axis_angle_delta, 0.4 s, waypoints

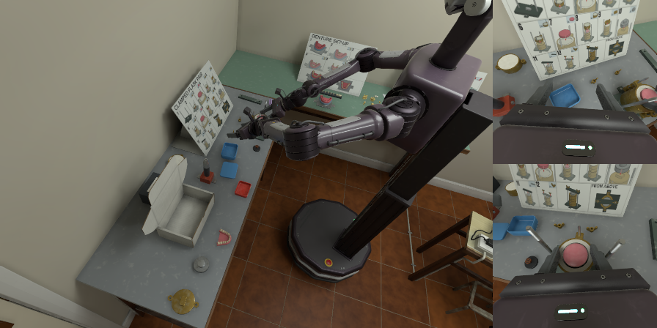R 626 65 104, 61 46 -64, 60 -80 0, 59. L 620 283 157, 76 -4 -64, -5 -100 0, 86. Base. Camera 69 993 1039, 35 -52 -78, -77 -64 8

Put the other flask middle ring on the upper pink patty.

right position: -1.0 -0.9 1.2
left position: -0.1 0.4 0.4; rotation: 0.09 0.91 -0.40 2.5; gripper: 9.5
base: 0.0 0.0 0.0
